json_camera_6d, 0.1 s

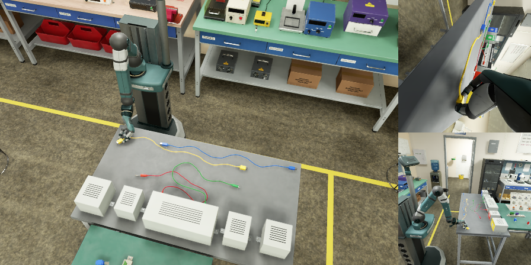R -455 41 1867, -57 82 7, 72 55 -42, 7, tips 15 32 124, 17 63 125, 7 45 63. Base. Camera 2369, 0 -61 -79
{"arm": {"position": [-0.455, 0.041, 1.867], "rotation": [0.384, 0.188, 0.904, 0.723, 0.548, -0.421], "gripper": 0.007, "thumb": [0.015, 0.032, 0.124], "index": [0.017, 0.063, 0.125], "middle": [0.007, 0.045, 0.063]}, "base": [0.000, 0.000, 0.000]}

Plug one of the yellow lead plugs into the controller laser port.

{"arm": {"position": [-0.456, 0.028, 1.840], "rotation": [0.383, 0.189, 0.904, 0.723, 0.547, -0.421], "gripper": 0.000, "thumb": [0.016, 0.050, 0.118], "index": [0.019, 0.043, 0.118], "middle": [0.007, 0.045, 0.063]}, "base": [0.000, 0.000, 0.000]}
